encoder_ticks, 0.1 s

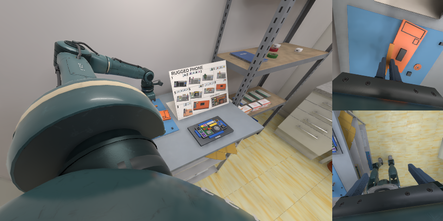R joints 121 41 -89 119 -59 97 -100, 328 -130 370, 0 0 -100, 0 -100 0, 110. L joints 48 99 -78 91 96 -61 -17, 285 603 75, 0 1 -100, -14 -99 -1, 11. Torso joints 479. Base. Head 58 43. Camera 73 70 563, 39 62 -68, 85 -53 0
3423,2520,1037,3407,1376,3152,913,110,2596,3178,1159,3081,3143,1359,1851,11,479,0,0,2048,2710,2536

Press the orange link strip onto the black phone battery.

3423,2519,1037,3407,1376,3152,912,110,2591,3161,1193,3198,3074,1336,2003,0,479,0,0,2048,2710,2536
